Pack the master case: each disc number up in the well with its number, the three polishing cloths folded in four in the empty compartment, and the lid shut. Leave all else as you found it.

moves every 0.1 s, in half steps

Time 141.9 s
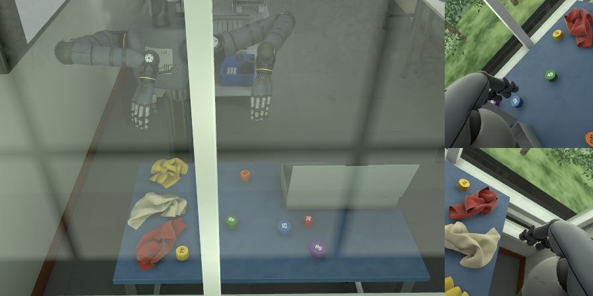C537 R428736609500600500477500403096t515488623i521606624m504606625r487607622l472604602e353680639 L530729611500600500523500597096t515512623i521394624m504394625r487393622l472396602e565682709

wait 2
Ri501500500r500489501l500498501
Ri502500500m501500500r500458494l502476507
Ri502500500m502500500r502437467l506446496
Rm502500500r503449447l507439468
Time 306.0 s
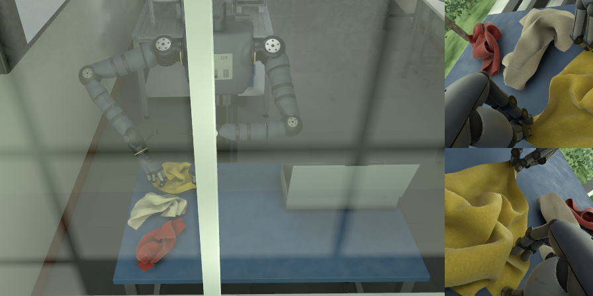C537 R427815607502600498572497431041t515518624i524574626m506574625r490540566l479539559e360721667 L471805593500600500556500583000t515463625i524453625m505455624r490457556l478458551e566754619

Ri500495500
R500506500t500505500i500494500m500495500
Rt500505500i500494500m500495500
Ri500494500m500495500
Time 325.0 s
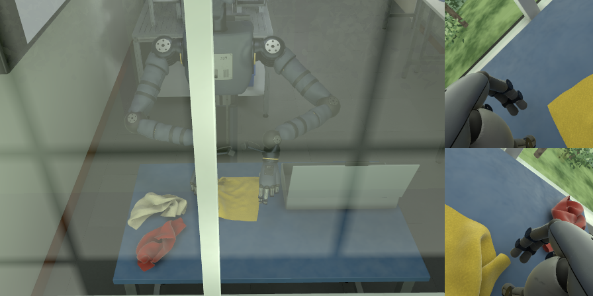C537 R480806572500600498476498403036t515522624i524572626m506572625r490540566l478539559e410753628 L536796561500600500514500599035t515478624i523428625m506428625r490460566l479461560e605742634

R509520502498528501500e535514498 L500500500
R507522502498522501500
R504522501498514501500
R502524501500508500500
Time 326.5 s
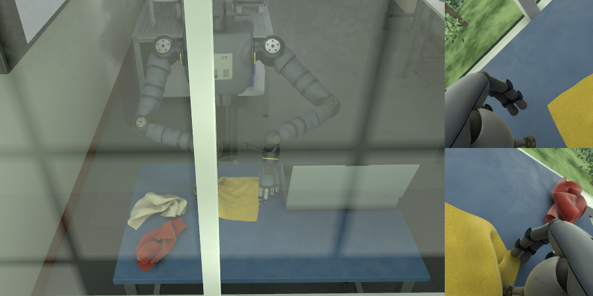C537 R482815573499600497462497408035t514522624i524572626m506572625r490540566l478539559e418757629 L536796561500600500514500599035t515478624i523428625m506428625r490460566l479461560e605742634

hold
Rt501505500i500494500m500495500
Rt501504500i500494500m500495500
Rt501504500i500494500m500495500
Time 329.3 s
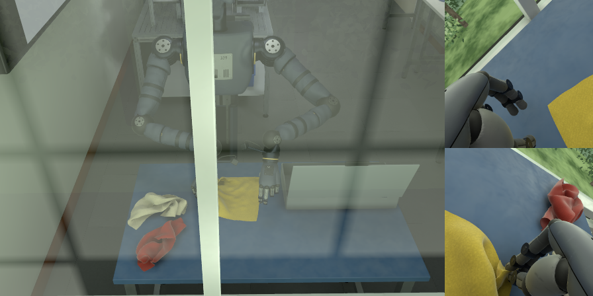C537 R480812571499600498463497407000t514540624i523548625m506544623r490541557l478542551e416756628 L536796561500600500514500599035t515478624i523428625m506428625r490460566l479461560e605742634

R485486486500480500500r499501499
R483490484502474499500r500502499e463476494 L498502501
R480490483502468499500 L496506499t500501500m500499500
R480490481502466499500 L491510498
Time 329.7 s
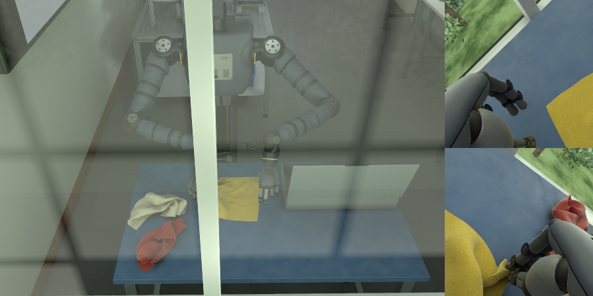C537 R477809568499600498481498402000t514540624i523548625m506544623r490543556l478542551e408751627 L536796561500600500514500599035t515478624i523428625m506428625r490460566l479461560e605742634

R482490482502466499500 L487516498498500501500
R482492482502468499500 L485520498
R483492484502472499500 L482520497498500501500
R488494487501480498500 L482520497
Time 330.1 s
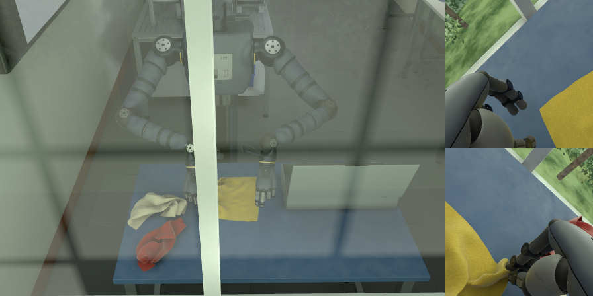C537 R473807564499600500505500400000t514541624i523548625m506545623r490543556l478542551e401747628 L532800560499600499514501599036t515479624i523428625m506428625r490460566l479461560e602745633

R493496492501488498500 L482522497498498501500
R495498497500494500500 L480522498
L485520498498500499500
L489514497498500499500
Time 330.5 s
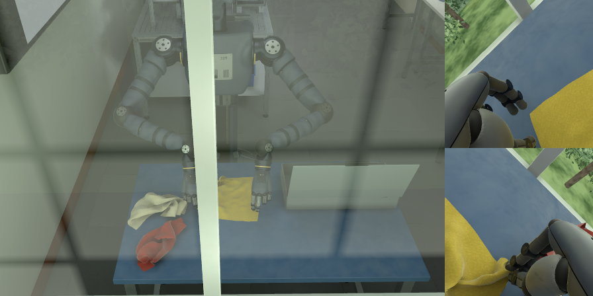C537 R472807563500600500511500401000t514541624i523548625m506545623r490543556l478542551e400745628 L529804559500600498514502599036t515479624i523428625m506428625r490460566l479461560e598748632

L493510498
L496504501
hold
hold
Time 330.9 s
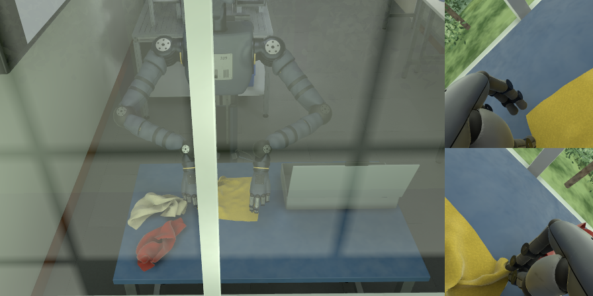C537 R472807563500600500511500401000t514541624i523548625m506545623r490543556l478542551e400745628 L528806559500600497514503599036t515479624i523428625m506428625r490460566l479461560e597749632

hold
L501510498
L501520498
L501528498
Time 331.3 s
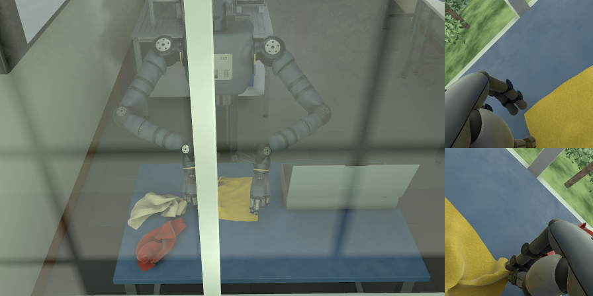C537 R472807563500600500511500401000t514541624i523548625m506545623r490543556l478542551e400745628 L528808559500600497514503599036t515479624i523428625m506428625r490460566l479461560e597750632

L501530498
L502528499
L501522502
L500516500
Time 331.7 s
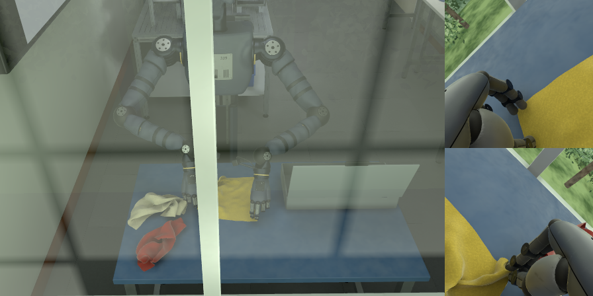C537 R472807563500600500511500401000t514541624i523548625m506545623r490543556l478542551e400745628 L528814559500600497514503599036t515479624i523428625m506428625r490460566l479461560e595752633

L499510498
L500506500
L500504500
hold
hold
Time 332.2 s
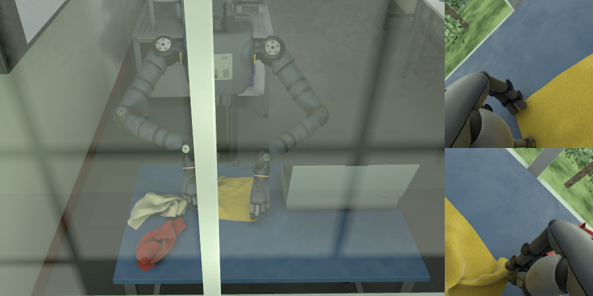C537 R472807563500600500511500401000t514541624i523548625m506545623r490543556l478542551e400745628 L528815558500600497514503599036t515479624i523428625m506428625r490460566l479461560e595752633

Lt500495500i500504500m500505500
hold
Li500504500m500505500
Lt500496500i500504500m500505500
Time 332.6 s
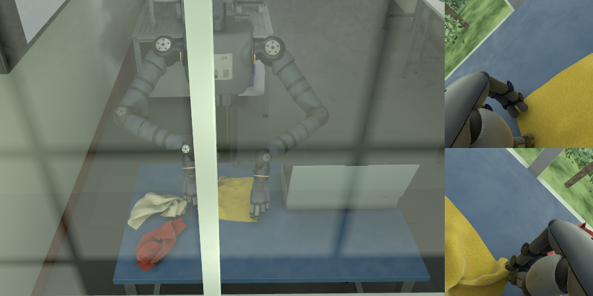C537 R472807563500600500511500401000t514541624i523548625m506545623r490543556l478542551e400745628 L528815559500600497514503599027t515475624i523433625m506433625r490460566l479461560e595752633

Lt500496500i500504500m500505500
Li500504500m500505500
Lt501496500i500504500m500505500
Lt501495500i500504500m500505500
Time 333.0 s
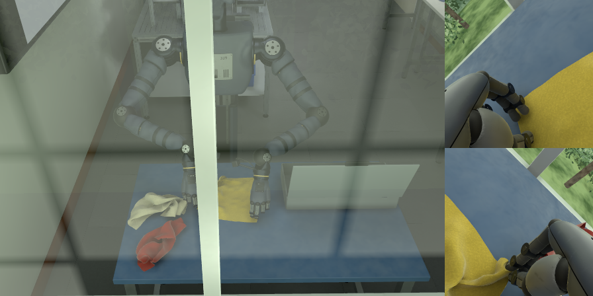C537 R472807563500600500511500401000t514541624i523548625m506545623r490543556l478542551e400745628 L528815559500600497514503599018t515471624i524438625m506439625r490460566l479461560e595752633

Li500504500m500505500
Lt500495500i500505500m500505500
Lt500495500i500505500m500505500
Lt500495500i500505500m500505500
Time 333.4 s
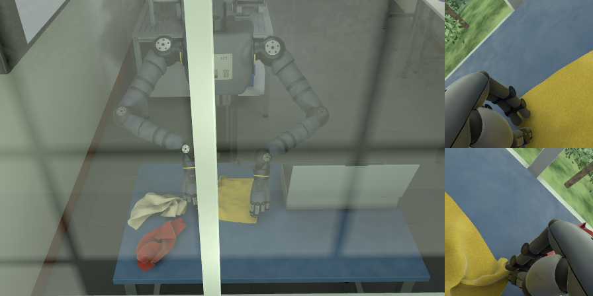C537 R472807563500600500511500401000t514541624i523548625m506545623r490543556l478542551e400745628 L528815559500600497514503599007t515466624i524443625m506445626r490460566l479461560e595752633

Lt500495500i500505500m500505500
Lt500495500i500505500m500506500
Lt500495500i500505500m500506500
Lt500494500i500505500
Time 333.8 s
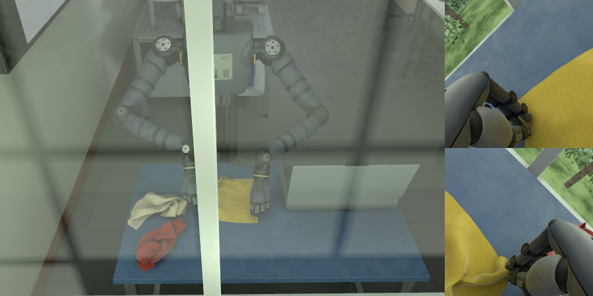C537 R472807563500600500511500401000t514541624i523548625m506545623r490543556l478542551e400745628 L528815558500600497514503599000t515462625i524449626m507452626r490460566l479461560e595752633

Lt500493500i500505499
Lt500492499
L502506501i500501500
Lt501486495i498506498m499506497r500500499l500500499e501496498
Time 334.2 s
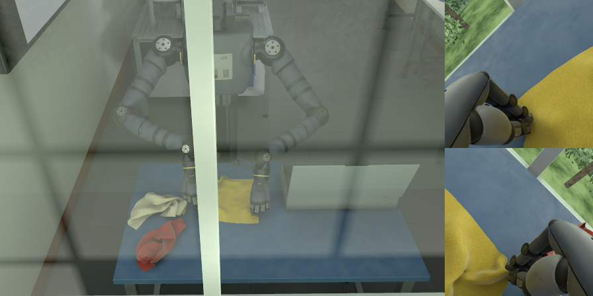C537 R472807563500600500511500401000t514541624i523548625m506545623r490543556l478542551e400745628 L528815559500600497514503599000t515459626i524451625m507452626r490460566l479461560e595752633

Lt503476489i496511495m498511493r500500497l500500497
Lt504469485i495514494m498514491
Lr500500497l501500497
Lt503472486r500500497l501499498
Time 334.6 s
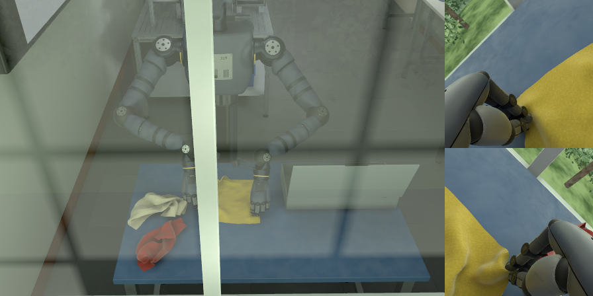C537 R472807563500600500511500401000t514541624i523548625m506545623r490543556l478542551e400745628 L528815559500600497514503599000t515455624i523451625m506454625r490460563l479461557e595752633

Li496516493l501499498
Lr500500497l500500498
Ll500500498
L500502500t503478489i498513494m499508494
L500498500t501497497i501498500m501492500r500500502l500500502
L500492500t500521501i502478502m501479502r500501503l500500503
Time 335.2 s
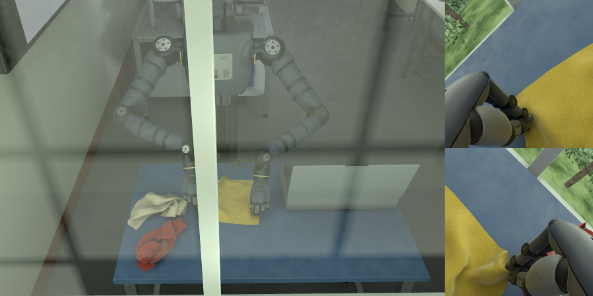C537 R472807563500600500511500401000t514541624i523548625m506545623r490543556l478542551e400745628 L528815559500600497514503599000t516456624i525452625m507454624r490460560l479460553e595752633

L499484498t499526501i500474501m500471501r500499505l500501503
L499482498t499526501i500478499r500499504l500500502
L499486496500498500500i499488498m499487499r500499503l500500502
L500490494502494501500i499495499
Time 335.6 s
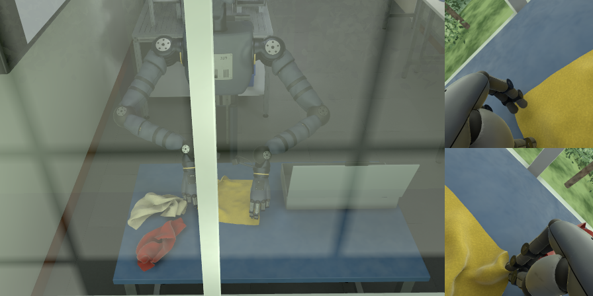C537 R472807563500600500511500401000t514541624i523548625m506545623r490543556l478542551e400745628 L528812558500600497513503599042t515482624i524425625m507424625r490460565l478461557e595751632

L499492490504492501500l500500502
L498494488502494499500
L498496488502494499500
L500496487504492499500
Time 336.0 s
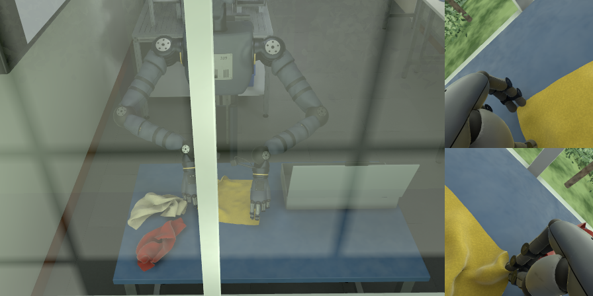C537 R472807563500600500511500401000t514541624i523548625m506545623r490543556l478542551e400745628 L528811556500600499508501600046t515484624i524423625m506423625r490460566l478461559e594751630

L500496487504492499500
L498496488502492499500
L500496487502492501500
L499496490502494501500
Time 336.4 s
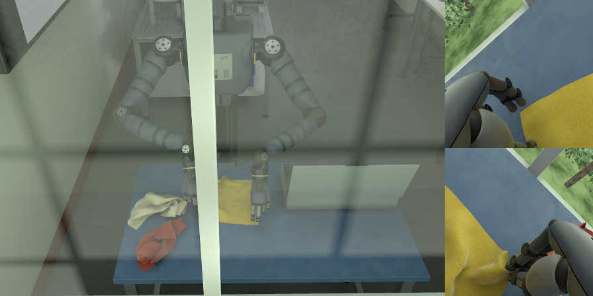C537 R472807563500600500511500401000t514541624i523548625m506545623r490543556l478542551e400745628 L528810553500600502502498600046t515484624i524423625m506423625r490460566l478461559e591751628

L500496492502496499500
hold
hold
hold
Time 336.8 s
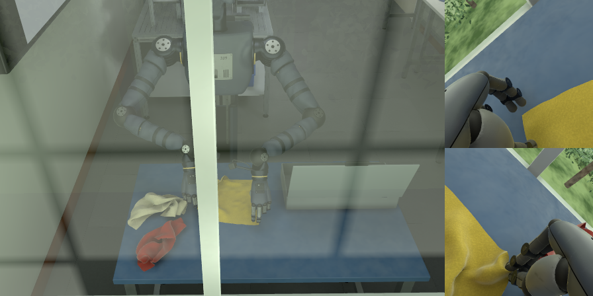C537 R472807563500600500511500401000t514541624i523548625m506545623r490543556l478542551e400745628 L528809552500600503500497600046t515484624i524423625m506423625r490460566l478461559e590751627

L500504500
L499510498
L499516498500504500500
L499520498500506500500
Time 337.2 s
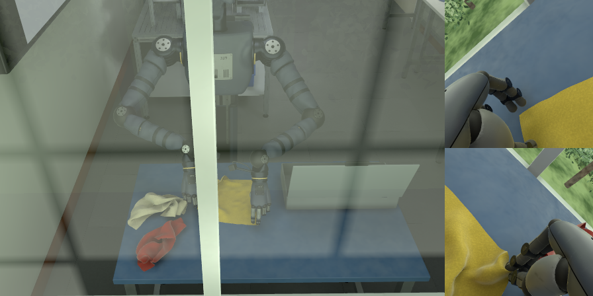C537 R472807563500600500511500401000t514541624i523548625m506545623r490543556l478542551e400745628 L528812552500600503502497600046t515484624i524423625m506423625r490460566l478461559e589751628

L500518500
L500514500500502500500
L500510500
L500508500
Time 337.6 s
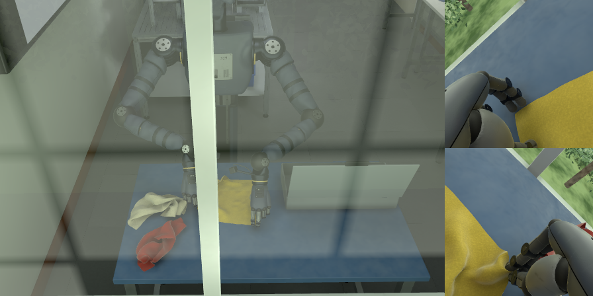C537 R472807563500600500511500401000t514541624i523548625m506545623r490543556l478542551e400745628 L528815552500600503503497600046t515484624i524423625m506423625r490460566l478461559e589752628

L500506500
L500506500
hold
Li500499500
Lm500499501
Li500498501
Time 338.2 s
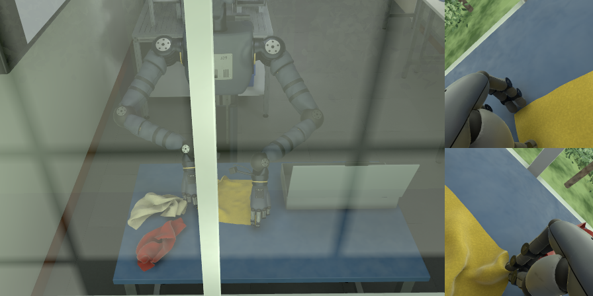C537 R472807563500600500511500401000t514541624i523548625m506545623r490543556l478542551e400745628 L528815551500600502503498600045t515484624i524424625m506424625r490460566l478461559e589752628

Lt500496500i500503501m500503501
Lt500495500i500504500m500504500
Lt500495500i500505500m500505500
Lt500496500i500506500m500505500
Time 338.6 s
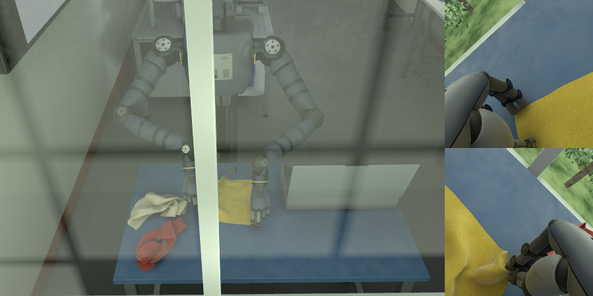C537 R472807563500600500511500401000t514541624i523548625m506545623r490543556l478542551e400745628 L528815551500600502503498600037t515479624i524426626m506428625r490460566l478461559e589752628

Lt500496500m500505500
Li500506500m500505500
Lt500496500i500507500m500505500
Lt500496500i500507499m500505500
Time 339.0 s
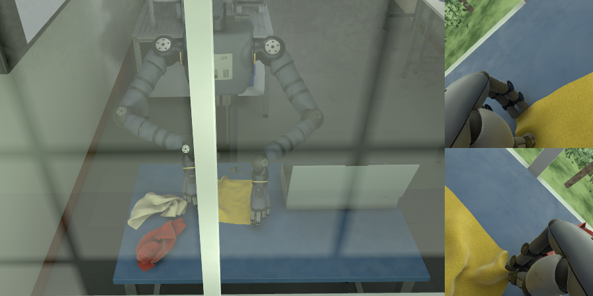C537 R472807563500600500511500401000t514541624i523548625m506545623r490543556l478542551e400745628 L528815551500600502503498600027t515475624i524431626m506434625r490460566l478461559e589752628

Lt500496500i500507499m500505500
Lt500496500i500507500m500505500
Lt500496500m500505500
Lt500496500i499505500m500505500
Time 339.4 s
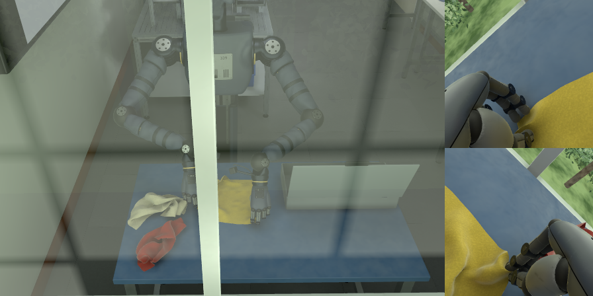C537 R472807563500600500511500401000t514541624i523548625m506545623r490543556l478542551e400745628 L528815551500600502503498600016t515470624i524438626m506440625r490460566l478461559e589752628

Lt500496500i499507499m500505500
Lt500495500i500507499m500505500
Lt499495500i500506500m500505500
Lt499495500i500505500m500505500
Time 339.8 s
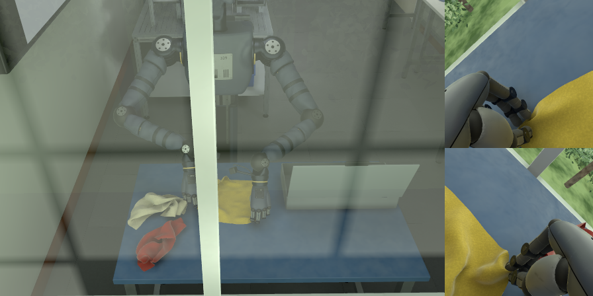C537 R472807563500600500511500401000t514541624i523548625m506545623r490543556l478542551e400745628 L528815551500600502503498600006t515466625i524445625m506446625r490460566l478461559e589752628

Lt500495500i500505500m500505500
Lt500494500i500506500m500506500
Lt500493499i500506499m500506499
Lt500492498i499504499m500504498
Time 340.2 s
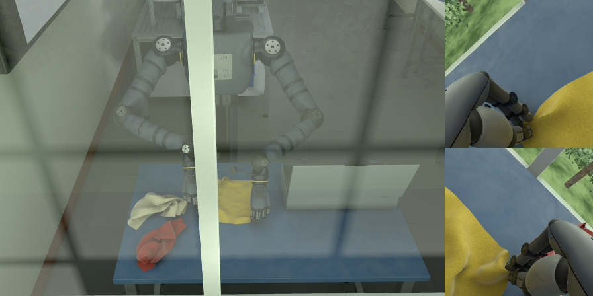C537 R472807563500600500511500401000t514541624i523548625m506545623r490543556l478542551e400745628 L528815551500600502503498600000t515465626i525449626m506449627r490460566l478461559e589752628

Lt501480493i497509497m499510495r500500498l501500498
Lt502470487i495513494m498514491r500500497
Lt503467485i495515493m498516491l501499497
Lr500500497
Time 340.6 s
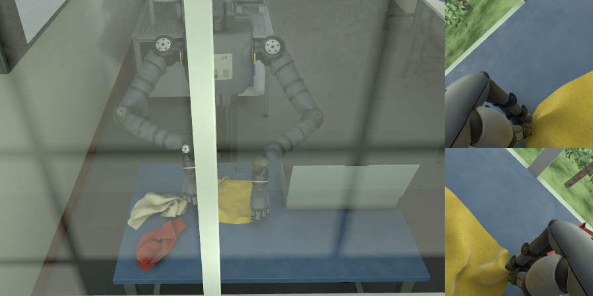C537 R472807563500600500511500401000t514541624i523548625m506545623r490543556l478542551e400745628 L528815551500600502503498600000t516462625i523450625m507450626r490460563l479460557e589752628

Lr500500497l500500498
Lr500500497l500500498
Lr500500497l500500498
Ll500499498
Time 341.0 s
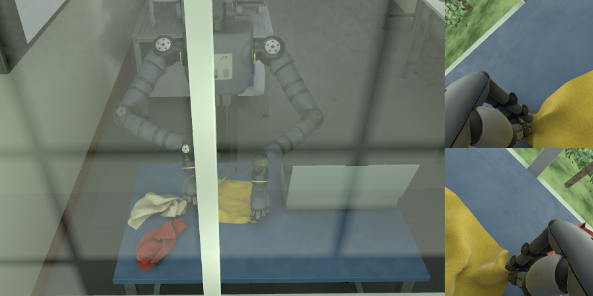C537 R472807563500600500511500401000t514541624i523548625m506545623r490543556l478542551e400745628 L528815551500600502503498600000t517462625i524450626m506454625r490460559l479460554e589752628

R501500498 L501506502r500499497l500499498
R501498498 L501502502l500499498
R499496496 L501496502l500499498
R498492494 L502488501498502501500r499499499
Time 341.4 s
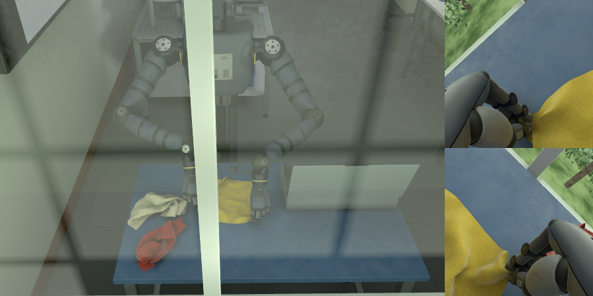C537 R472806563500600500511500401000t514541624i523548625m506545623r490543556l478542551e400745628 L527814552500600503504497600000t517460625i524450626m506458622r490459557l478458552e589752628

R498488494 L502480501m499509494
R499480496 L502468506498502499500r499499499e516484497
R499472496 L503456510498502499500r500498499e520478498
R499462498500498500500 L503446511498504501500t503473487
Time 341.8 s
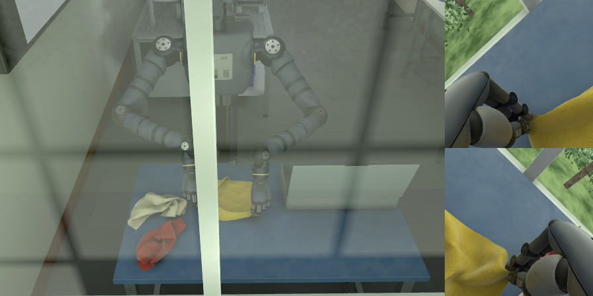C537 R472802562500600500511500401000t514541624i523548625m506545623r490543556l478542551e399743627 L528808553500600501505499600000t516457624i525449626m505458622r490458556l478458551e592749628

R500456500e491474490 L505444515498504501500
R501450504500496500500 L508438519498506501500
R501446504 L509432522500506500500
R500442506500496500500 L509430524502506499500
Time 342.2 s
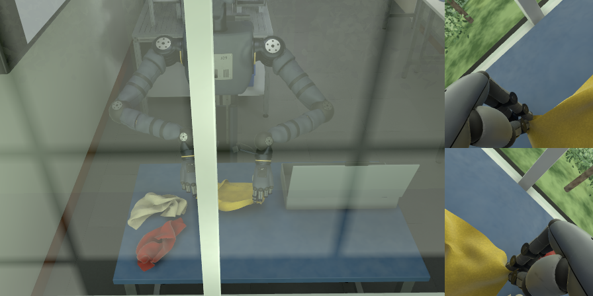C537 R472792562500600500513500401000t514541624i523548625m506545623r490543556l478542551e397738625 L530794556500600499509501600000t516456623i525448626m505457622r490457556l478458551e598744629

R502442506 L509432522502506499500
R501444504502496499500 L510432518500506500500
R502444499 L508436514500506500500e522466497
R503442495500498500500 L509438508500506500500
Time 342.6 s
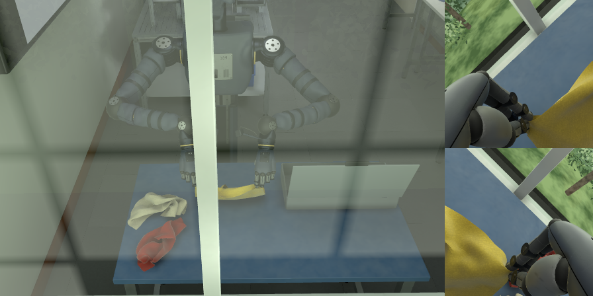C537 R472778563500600500515500401000t514541624i523548625m506545623r490543556l478542551e395733624 L532778561500600499514501599000t516455623i525448626m505457622r490457556l478458551e603738629

R502442493500496500500e502466485 L507440502
R503444491 L505440496502504501500
R503446489500498500500 L506442492
R504446486500498500500 L508444491500502500500
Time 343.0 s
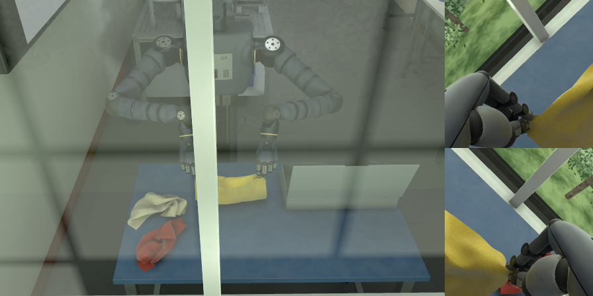C537 R473766561500600500517500402000t514541624i523548625m506545623r490543556l478542551e396727621 L533766560500600500516500599000t516455623i525448626m505457622r490457556l478458551e605732628

R504444484500498500500 L508446491500502500500
R504444486500496500500 L506446492500502500500
R505446488 L505446490500502500500
R503452489500498500500 L504452493500504500500
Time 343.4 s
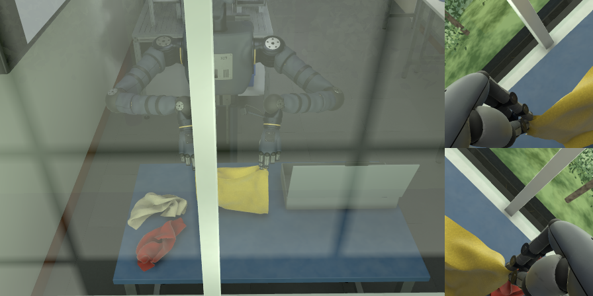C537 R474754558500600500519500402000t514541624i523548625m506545623r490543556l478542551e397722618 L535754558500600500518500598000t516455623i525448626m505457622r490457556l478458551e605728625

R501460489500498500500 L504460493
R502470491 L505470494
R503480495 L503480497
R501488498 L500488500
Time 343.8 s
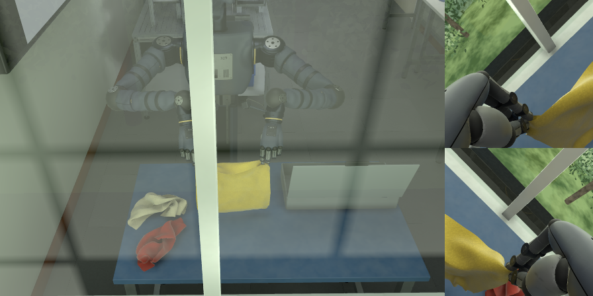C537 R474748556500600500520500402000t514541624i523548625m506545623r490543556l478542551e399718617 L535748557500600500519500598000t516455623i525448626m505457622r490457556l478458551e605725624

hold
hold
L500500500
hold
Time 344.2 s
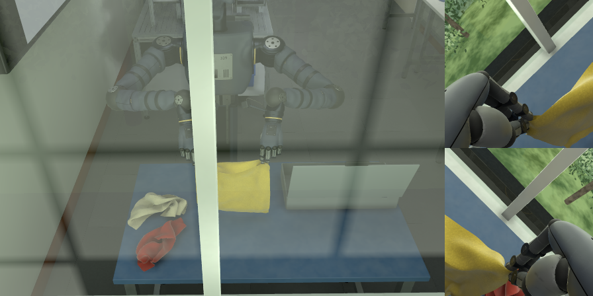C537 R474748556500600500520500402000t514541624i523548625m506545623r490543556l478542551e399718617 L535748557500600500519500598000t516455623i525448626m505457622r490457556l478458551e605725624

hold
hold
L500500500
hold
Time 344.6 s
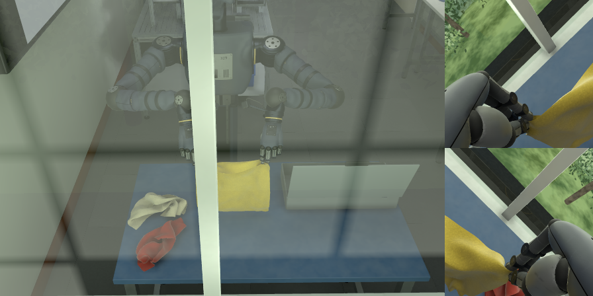C537 R474748556500600500520500402000t514541624i523548625m506545623r490543556l478542551e399718617 L535748557500600500519500598000t516455623i525448626m505457622r490457556l478458551e605725624

hold
hold
hold
hold
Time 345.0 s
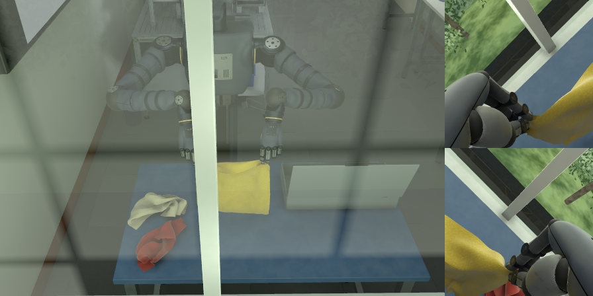C537 R474748556500600500520500402000t514541624i523548625m506545623r490543556l478542551e399718617 L535748557500600500519500598000t516455623i525448626m505457622r490457556l478458551e605725624

hold
hold
hold
hold
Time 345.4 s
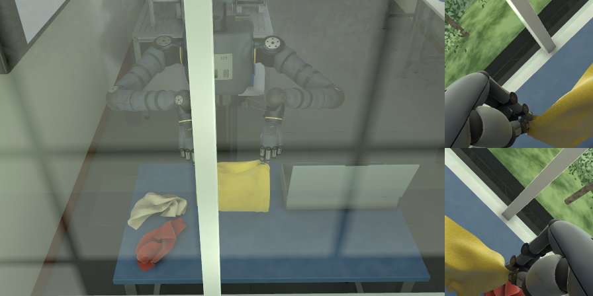C537 R474748556500600500520500402000t514541624i523548625m506545623r490543556l478542551e399718617 L535748557500600500519500598000t516455623i525448626m505457622r490457556l478458551e605725624

hold
hold
hold
hold
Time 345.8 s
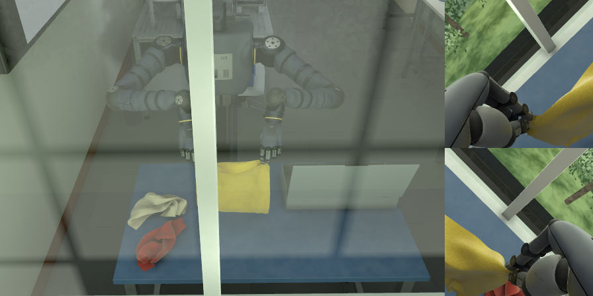C537 R474748556500600500520500402000t514541624i523548625m506545623r490543556l478542551e399718617 L535748557500600500519500598000t516455623i525448626m505457622r490457556l478458551e605725624

hold
hold
R499504502 L501504502
R499510502500502500500e498498501 L501510502500498500500
R499516504500504500500 L503516503500496500500
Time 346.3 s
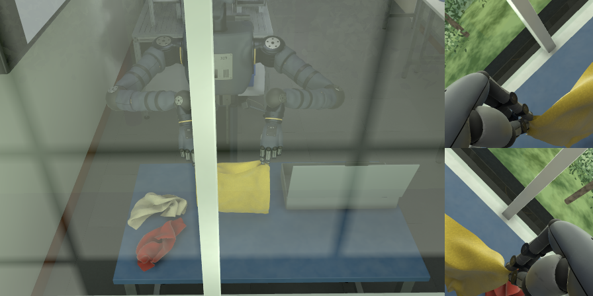C537 R474749556500600500520500402000t514541624i523548625m506545623r490543556l478542551e399718617 L535749557500600500519500598000t516455623i525448626m505457622r490457556l478458551e605725624

R499520504500506500500 L503520503500494500500
R500528506500506500500 L504526505500492500500
R500530508500508500500 L502530508500492500500
R502528512500508500500 L503530510500492500500
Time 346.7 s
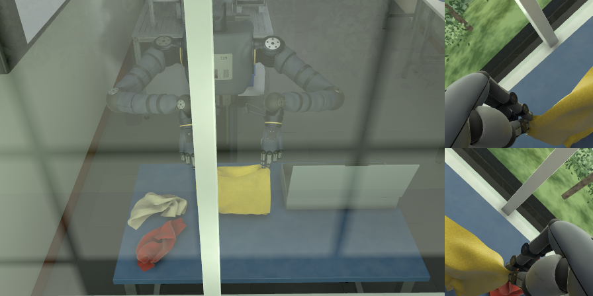C537 R474755557500600500514500401000t514541624i523548625m506545623r490543556l478542551e399721617 L536754558500600500513500599000t516455623i525448626m505457622r490457556l478458551e605728626

R501524516500506500500 L502526514500494500500e507504508
R499518519500504500500 L502520520500496500500
R499516523500504500500 L501514525500496500500
R500512527 L502510527
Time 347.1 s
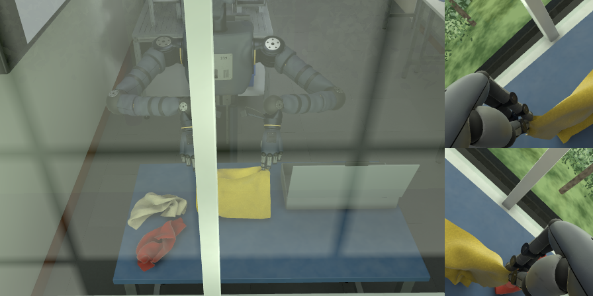C537 R474759561500600500511500401000t514541624i523548625m506545623r490543556l478542551e398723619 L537759562500600500510500600000t516455623i525448626m505457622r490457556l478458551e607729628

R501506531 L500506529
R499504532 L499504532
R500506534 L500504534
R500508534 L500506534
